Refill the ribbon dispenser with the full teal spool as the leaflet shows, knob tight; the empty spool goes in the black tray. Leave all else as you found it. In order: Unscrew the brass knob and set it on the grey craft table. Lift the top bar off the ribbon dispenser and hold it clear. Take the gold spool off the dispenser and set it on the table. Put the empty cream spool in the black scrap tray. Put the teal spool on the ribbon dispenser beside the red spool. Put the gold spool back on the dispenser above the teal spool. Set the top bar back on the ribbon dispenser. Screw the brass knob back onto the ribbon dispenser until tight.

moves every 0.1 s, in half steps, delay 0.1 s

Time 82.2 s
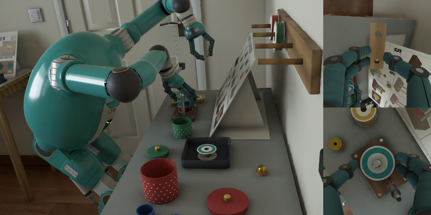C522 R506616547531589534575499434070t500455645i512543647m488543647e466564455 L537587597536593488591463480018t500518644i512483645m488483646e499537677

hold
R500492500
R500476500
R502456501e501468506
R504438505e503456509
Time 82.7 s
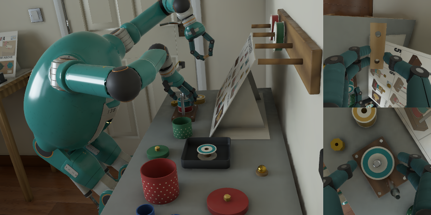C522 R506612547531589534575499434071t500455645i512544647m488543647e466561455 L537587597536593488591463480018t500518644i512483645m488483646e499538677

R515444525499502502500i500501500m500501500
R531466553498506503500
R545492579498508503500t500499500
R551508588498510503500m500501500
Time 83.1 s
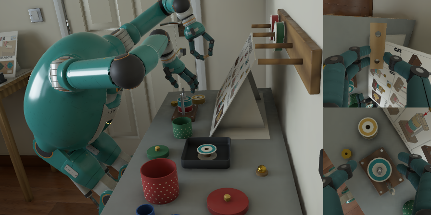C522 R511603554531590532573500432072t500455645i512544647m488544647e475556466 L536587597536593488591463480018t500518644i512483645m488483646e499538677

R550520586498510503500i500501500
R546528578499508502500
R534532557499506502500
R515536527
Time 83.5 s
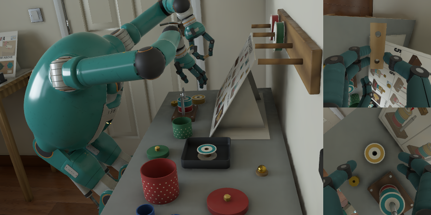C522 R521608572530591529568500427073t500454645i512545647m488544647e485559484 L537587597536593489591463480018t500518644i512483645m488483646e499538677

R502530504e502510504
R499514497501500498500
hold
hold
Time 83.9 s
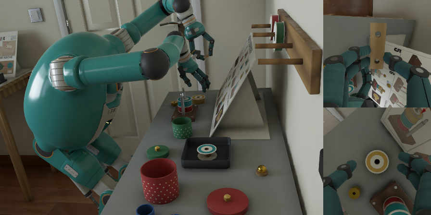C522 R522612574530591528568500426073t500454645i512545647m488544647e486560485 L536587597536593489591463480018t500518644i512483645m488483646e499538677

hold
R498510499
R497522501t500501500i500499500m500499500
R499534502
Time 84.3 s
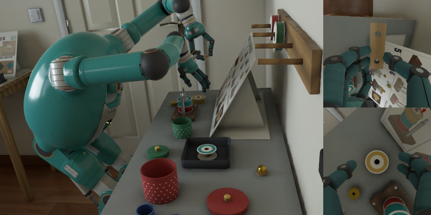C522 R522614574530591528568500426073t500454645i512545647m488544647e486562485 L536587597536593488591463480018t500518644i512483645m488483646e499538677

R499540502
R499540502
R500538500
R500530500
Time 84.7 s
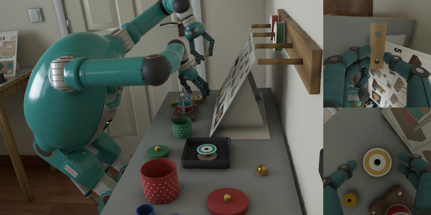C522 R522622574530591528568500427072t500455645i512544647m488544647e486567485 L537587597536593488591463480018t500518644i512483645m488483646e499538677

R500524500
R500512500
R500504500
hold
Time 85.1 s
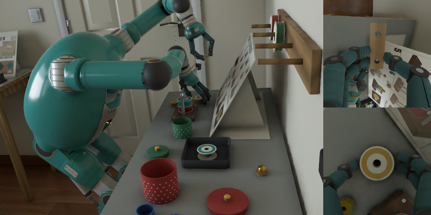C522 R522626574531591528568500426072t500455645i512544647m488544647e486569485 L537587597536593488591463480018t500518644i512483645m488483646e499538677

Rt500508500i500492500m500492500
Rt500512500i500488500m500488500
R500502500500500500500t500512500i500488500m500488500
Rt500502500i500498500m500498500
Rt500506499i500495499m500495499
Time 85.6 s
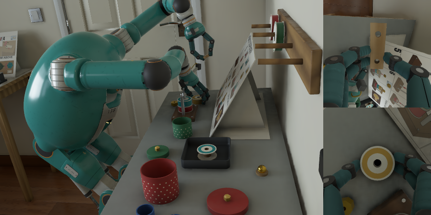C522 R522626574531591528568500426054t500464646i512535647m488536647e486568485 L537587597536593488591463480018t500518644i512483645m488483646e499538677

Rt500512497i500491498m500491498
Rt500516496i500488497m500488498
Rt500514497i500488498
Rt500515497i500487498m500487499
hold
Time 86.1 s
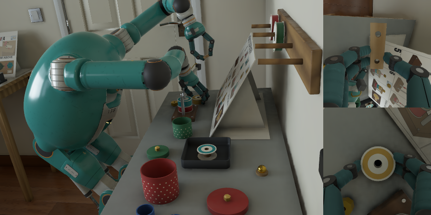C522 R522626574531591528568500426050t500467645i512534646m488534646e486569485 L537587597536593488591463480018t500518644i512483645m488483646e499538677

hold
R500486500
R498466499
R494444491
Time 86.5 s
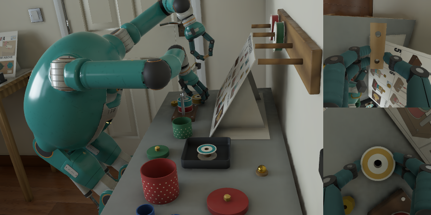C522 R521623574531591528568500426050t500467645i512533646m488534647e486567485 L537587597536593488591463480018t500518644i512483645m488483646e499538677

R488430479
R478424461
R468422444500498500500
R464424436e461450437
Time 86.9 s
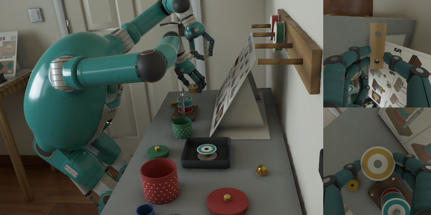C522 R517607566531591528568500427050t500467645i512533646m488534647e482558476 L537587597536593488591463480018t500518644i512483645m488483646e499538677

R462426435499496502500
R462426435
R463432438
R469466447500498500500
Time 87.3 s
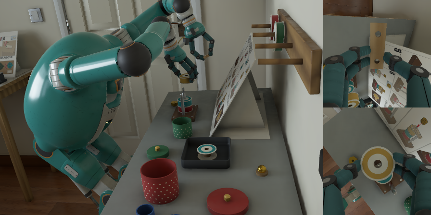C522 R509591552530591529569500428050t500467645i512533646m488534647e471549464 L537587597536593488591463480018t500518644i512483645m488483646e499538677

R478506461
R489528480
R499530494499500502500
R500522500
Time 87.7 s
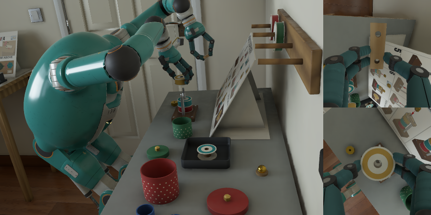C522 R506595546530591529570500428050t500467645i512533646m488534647e467551458 L537587597536593488591463480018t500518644i512483645m488483646e499538677

hold
hold
hold
R503508502499500502500
R503520502498500503500
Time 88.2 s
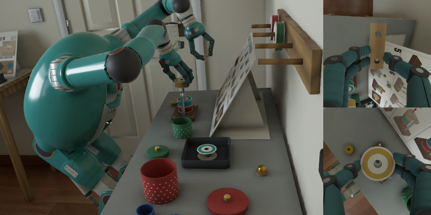C522 R506596547529591528570500429050t500467645i512533646m488534647e468552459 L536587597536593488591463480018t500518644i512483645m488483646e499538677

R502528501
R502528501
R500526500
R500524500e499506497
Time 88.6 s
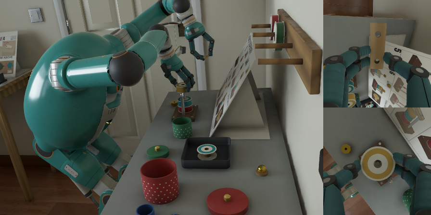C522 R506602547528592528570500429050t500467645i512533646m488534647e469555459 L537587597536593488591463480018t500518644i512483645m488483646e499538677

R500514500
R500504500
hold
hold
R500512500
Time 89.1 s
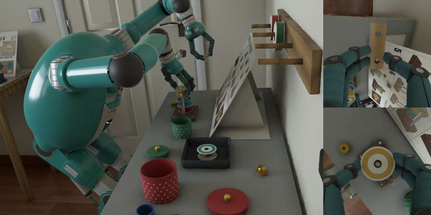C522 R506604547528592528570500429050t500467645i512533646m488534647e469555459 L537587597536593488591463480018t500518644i512483645m488483646e499538677

R500526500
R500528500
R500522500
R500512500
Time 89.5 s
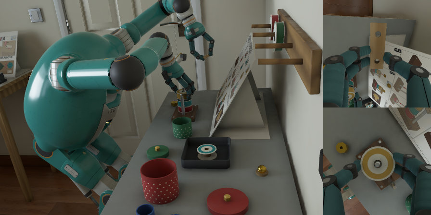C522 R506609547528592528570500429050t500467645i512533646m488534647e469558459 L537587597536593488591463480018t500518644i512483645m488483646e499538677

R500504500
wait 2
Rt500508499i500494499m500494499
Rt500501500i500500501m500499500
Rt500499500i500502500m500502500
Rt500498500i500503500m500503500
Rt500497500i500504500m500504500
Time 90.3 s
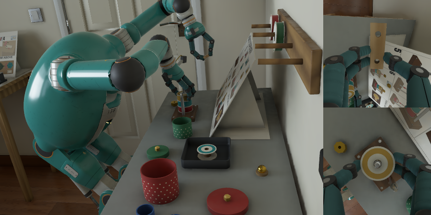C522 R506610547528592528570500429053t500465645i512535647m488535647e469559459 L537587597536593488591463480018t500518644i512483645m488483646e499538677

Rt500491500i500507500m500507500
Rt500491500i500507500m500507500
hold
Ri500503500
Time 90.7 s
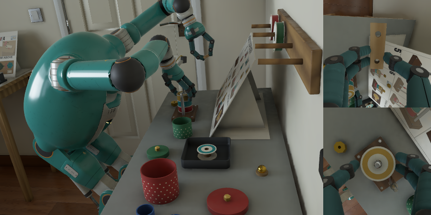C522 R506610547528592528570500429068t500457646i512542647m488542647e469559459 L537587597536593488591463480018t500518644i512483645m488483646e499538677

hold
R500490500 L496500492
R500474500 L489502478502500504500
R499454497 L477504455506500509500
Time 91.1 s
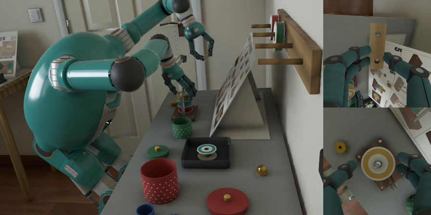C522 R506607547528592528570500429071t500455645i512543647m488543647e469557459 L535587595535593489591464480018t500518644i512483645m488483646e500537675

R497438493 L465506430508500513500
R493434475496500499500 L455506413510500514500
R483442447489502498500 L451506406511500515500t500482493i500515495m500517493e545476392
R476454423483504496500e446460463 L449506404510500517500e536478384
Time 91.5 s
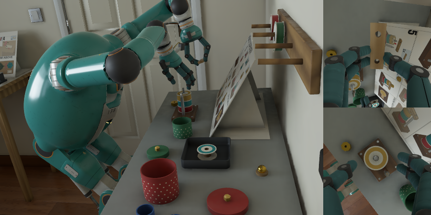C522 R504594541529593524569497428071t500455645i512544647m488543647e465550456 L526589578525597496594475478018t500518645i512482646m488483646e510533655

R471464408481504496500e433466456 L449506404510500517500e529484384
R468470402481502496500e427476455 L451508406510500517500e520490383
R469472401481502496500e421482456 L451508406510500517500
R469474401480504498500e421482463 L451508406511500515500
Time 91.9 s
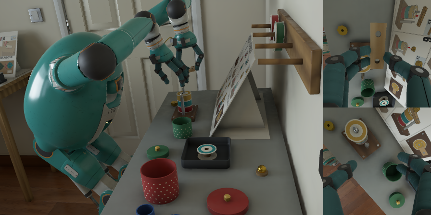C522 R498587520533594510568485428071t500455645i512544647m488543647e449544446 L515590557513599505597488477018t500518645i512483646m488483646e515530629

R469472401480504498500 L451508406511500515500
R470472402481504496500 L457516417508500513500
R471474405481504496500 L469528440505500511500
R475478420482504498500 L482536466503500507500
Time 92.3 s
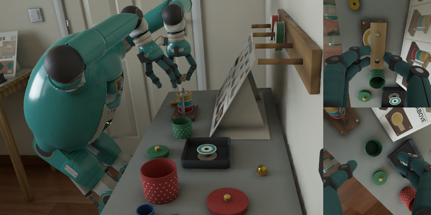C522 R491581498535594496565472429071t500455645i512544647m488543647e430542440 L506594540504599512597499477018t500518645i512483646m488483646e514533608

R482484444487502498500 L495536487
R491490467 L501526498
hold
R499500497 L500502500
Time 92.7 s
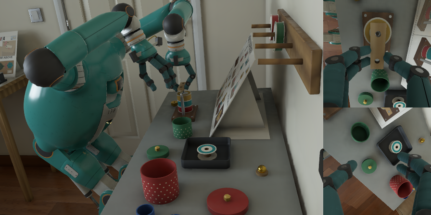C522 R488579490536593490564468430071t500455645i512544647m488543647e423542438 L505600538502599512597501477018t500518645i512483646m488483646e515536606

R500500500
hold
R500500500498500499500 L500500500502500501500
L498502499
L498504499502500501500
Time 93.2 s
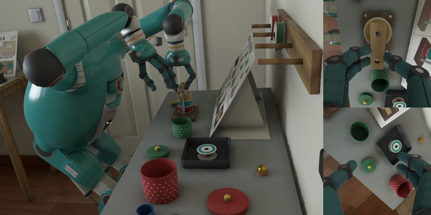C522 R488579489536593489564467431071t500455645i512544647m488543647e423542438 L505600538502599513597501477018t500518645i512483646m488483646e514536605

L498506499
hold
hold
hold
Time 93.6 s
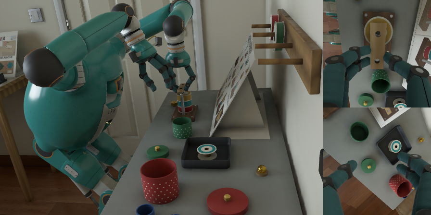C522 R488579489536593489564467431071t500455645i512544647m488543647e423542438 L505600538502599513597502477018t500518645i512483646m488483646e515536605

L499502502
L499506502502502501500
L502508501
L500508500
L500506500
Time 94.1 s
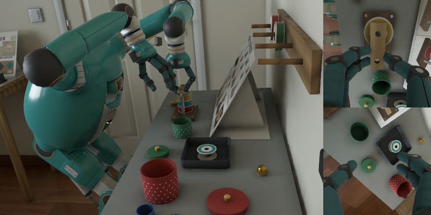C522 R488579489536593490564467431071t500455645i512544647m488543647e423542438 L505602538501599514597502476018t500518645i512483646m488483646e515537604

hold
Li500515494m500516494
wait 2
L500506500
L500512500498498499500
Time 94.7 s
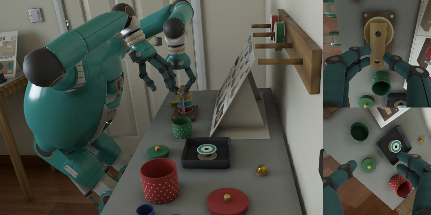C522 R488579489536593490564467431071t500455645i512544647m488543647e423542438 L505602538501599514597502476018t500518645i512483646m488483646e515537604

L500518500
L502520501
L500514500
hold
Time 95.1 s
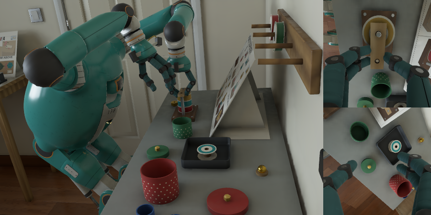C522 R488579489536593490564467431071t500455645i512544647m488543647e423542438 L505606538502599513597502477018t500518645i512483646m488483646e516539604

L500500500
hold
Lt500486495i500512496m500512496
Lt500495499i500504499m500504499
Lt500501500i500499500m500499500
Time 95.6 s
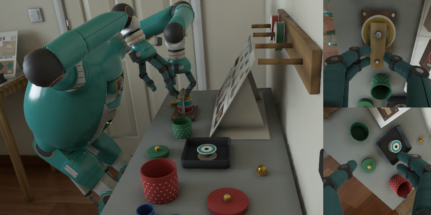C522 R488579489536593490564467431071t500455645i512544647m488543647e423542438 L505606538502599513597502477019t500519645i512483646m488483646e516539604

Lt500502500i500498500m500498500
Lt500503500i500497500m500497500
Lt500504500i500496500m500496500
Lt500507500i500492500m500492500
hold
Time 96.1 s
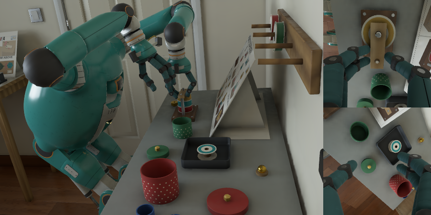C522 R488579489536593490564467431071t500455645i512544647m488543647e423542438 L505606538502599513597502477028t500523646i512479646m488479646e516539604

Lt500504500m500495500
Lt500502500m500497500
L500496500
L500484500
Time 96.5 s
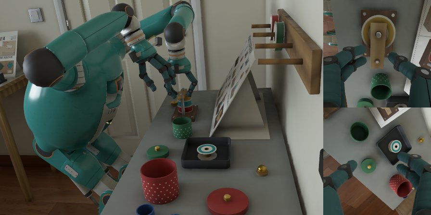C522 R488579489536593490564467431071t500455645i512544647m488543647e423542438 L505606538502599513597502477039t500529646i512473646m488473646e516539604

L499466502
L497452512500498500500
L492446529497494501500t500501500i500499501m500499500
L486466559493486500500
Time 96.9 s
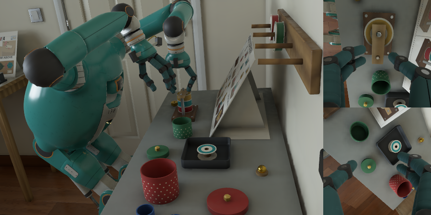C522 R488579489536593490564467431071t500455645i512544647m488543647e423542438 L504598540501599513597501478040t500529646i512473646m488472646e515534608

L480494588491476499500t500502500i500498500m500499500e509482601
L477510603490474500500t500501500i500499500e504488617
L476516602490474500500t500501500i500499500m500499500
L477526593490474500500i500499500
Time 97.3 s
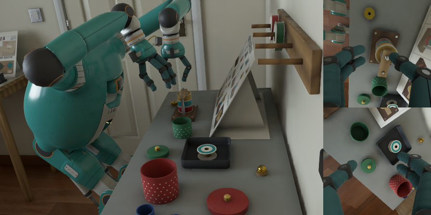C522 R488579490536593490564467431071t500455645i512544647m488543647e423542438 L500597559501600505600500494042t500530646i512471647m488471646e516532632

L482536580490476500500
L488554553494486501500
L495566525
L498560506
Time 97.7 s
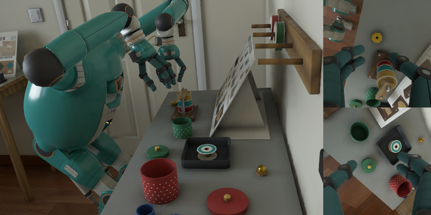C522 R488579490536593490564467431071t500455645i512544647m488543647e423542438 L496606573500600499600500508043t500531646i512470647m488471646e515537646

L500544500
L500524500
hold
hold
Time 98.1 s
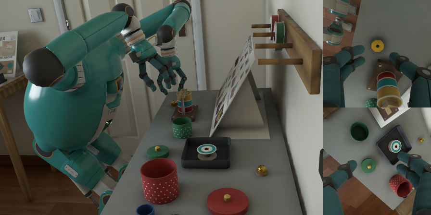C522 R488579489536593490564467431071t500455645i512544647m488543647e423542438 L496614574500600500600500508043t500531646i512470647m488471646e517540645

hold
L503516499e501500496
L506532499
L504542498
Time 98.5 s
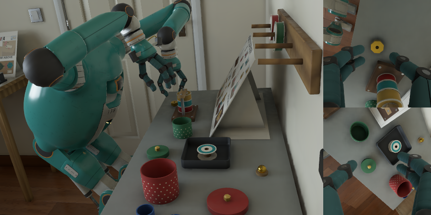C522 R488579489536593490564467431071t500455645i512544647m488543647e423542438 L497618574500600500600500507043t500531646i512470647m488471646e517541644

L503544499
L500540500
L500532500
L500520500
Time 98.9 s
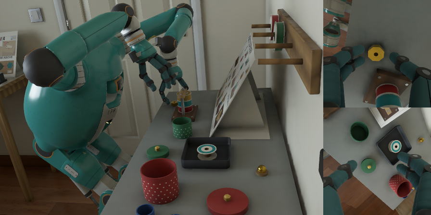C522 R488579489536593490564467431071t500455645i512544647m488543647e423542438 L497626574500600500600500507043t500531646i512470647m488471646e519546642

hold
hold
Lt500496500i500504500m500504500
Lt500488500i500512500m500512500
Lt500488500i500512500
